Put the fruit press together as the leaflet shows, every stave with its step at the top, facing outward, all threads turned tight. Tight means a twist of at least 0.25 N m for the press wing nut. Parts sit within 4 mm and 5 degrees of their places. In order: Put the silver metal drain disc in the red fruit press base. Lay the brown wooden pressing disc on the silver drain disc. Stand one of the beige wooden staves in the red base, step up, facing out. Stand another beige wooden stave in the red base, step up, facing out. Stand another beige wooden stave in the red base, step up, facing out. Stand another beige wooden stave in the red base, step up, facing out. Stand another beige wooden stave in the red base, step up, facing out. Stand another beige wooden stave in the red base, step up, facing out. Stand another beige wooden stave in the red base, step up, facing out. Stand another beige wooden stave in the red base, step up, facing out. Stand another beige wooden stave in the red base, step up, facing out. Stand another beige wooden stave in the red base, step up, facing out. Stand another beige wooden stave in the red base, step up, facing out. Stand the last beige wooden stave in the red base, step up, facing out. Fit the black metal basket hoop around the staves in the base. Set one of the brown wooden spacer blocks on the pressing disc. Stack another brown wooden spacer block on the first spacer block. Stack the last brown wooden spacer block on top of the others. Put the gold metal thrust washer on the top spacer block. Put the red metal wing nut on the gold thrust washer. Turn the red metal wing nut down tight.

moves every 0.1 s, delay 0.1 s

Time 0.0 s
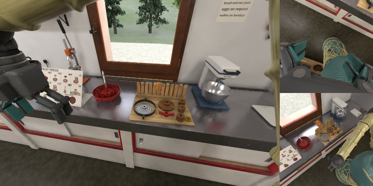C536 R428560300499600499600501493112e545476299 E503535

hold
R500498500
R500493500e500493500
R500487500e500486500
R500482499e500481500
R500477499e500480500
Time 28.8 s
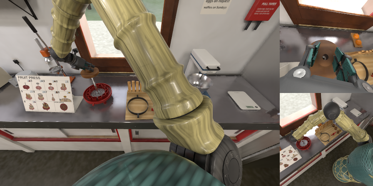C546 R401611422521577561595500468049e469492337 E460545

hold
R499503499
R499507498
R499508498
R500507499
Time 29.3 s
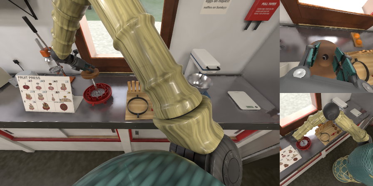C546 R401614422521577561595500468049e468494337 E460545

R500507499
R500507499
hold
hold
hold
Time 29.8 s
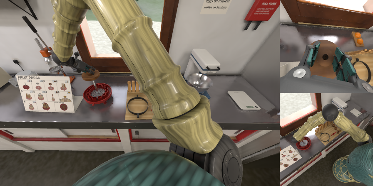C546 R401617422521577561595500468049e467495338 E460545

R500506499e496502499
R500514499e492506500
R499525499e489512502
R499532499e486517505
R500536499e485518505
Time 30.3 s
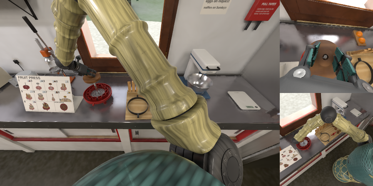C546 R401627422521576561595499468049e462500339 E460545

R500536499500499501500e485519505
R500536499e485521505
R500536499e485522505
R500536499e485523505
R500535499e485523505
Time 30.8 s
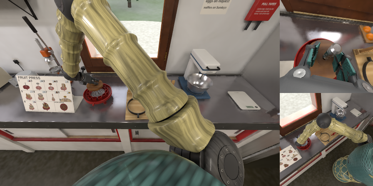C546 R401648422520577561595500468049e454512342 E460545

R500531499e487521504
R499526499e489519503
R500519499
R500511499
R500504499
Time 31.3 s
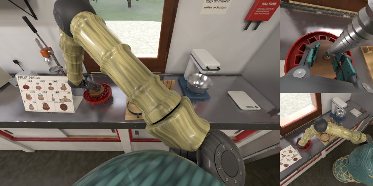C546 R401661422520576561595500468049e449521344 E460545

hold
R500502499
hold
R500502499500500500515
hold
hold
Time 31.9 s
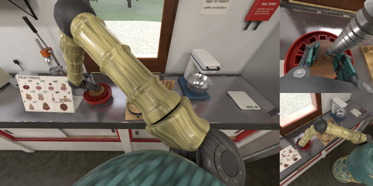C546 R401661422520576561595500468064e448522344 E460545

hold
R500499499
R499494495
R497485490
R494473483
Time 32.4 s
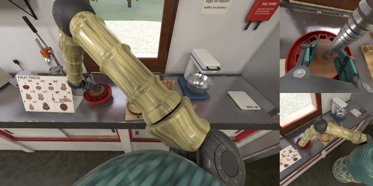C546 R400658419520576561595500468064e449519342 E460545

R493464476e506472483
R495461473499502500500e507470481
R501464473499506500464
R518475477498516501500
R537486482496526502500
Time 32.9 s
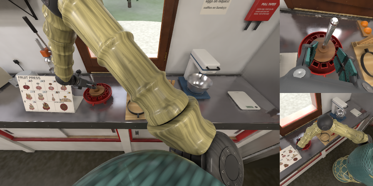C546 R399641407524577559592501462052e452506335 E460545

R550494485495533503500e521489511
R558499485495537503500e523491515
R560500484495539504500e528491519
R560500485496540505500e533490520
R561500488497540505500e537490521
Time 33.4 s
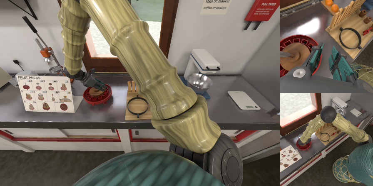C546 R431639397548584524544501410028e468497342 E460545

R560500491497540506500e542489522
R559500495498540506500e546490522
R559500499499541506500e549491521
R558500505501541506500e552492520
R557500510502541506500e555493519
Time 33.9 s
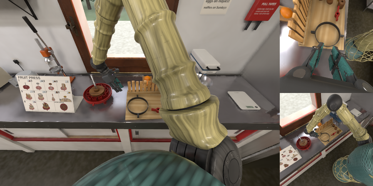C546 R463638395541590488470501405028e494491352 E460545

R557500514503541506500e555494516
R557499517503541506500e554494511
R556499518504541505500
R555499518506541503500
R555499519506540502500e559497503
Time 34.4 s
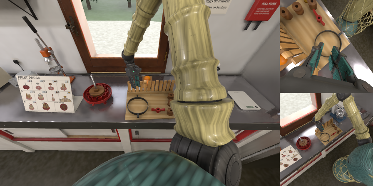C546 R494638404514595472411500455028e523488357 E460545

R555499519507540502500e576502504
R557500520507540501500e584506501
R557500520507540500500e581509495
R555500519507540498500e574510490
R554499519507540497500e565509486
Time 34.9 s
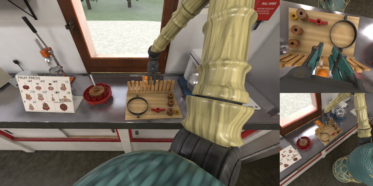C546 R525639415493598481405500531028e567492355 E460545

R554498518506541496500e542503485
R555498519506541495500e513493487
R556497520506540494500e504492490
R555497521505540493500e500494494
R555497520503539493500e499497498
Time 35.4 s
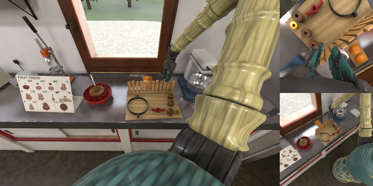C546 R557638426493600496455500589028e581492349 E460545

R552498518502536493500e496499502
R537503513502527495500e498503504
R521507508502516496500e501507506
R509509504501507497500
R502509501
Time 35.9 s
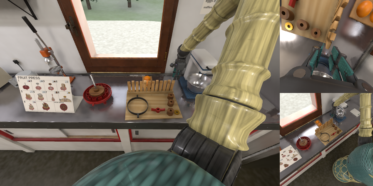C546 R574642432499600500498500600028e582494351 E460545

R499507499
R499504499
R499501499
hold
hold
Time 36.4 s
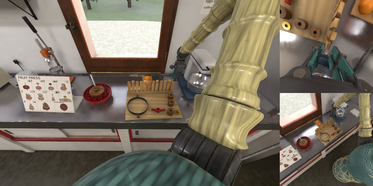C546 R574644432500600500498500600028e581496353 E460545

hold
hold
R499498500
hold
hold
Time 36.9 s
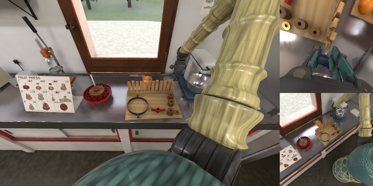C546 R574644432500600500497500600028e581496352 E460545

R499499499
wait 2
R497507500
R496515501
R497519501
R499517500
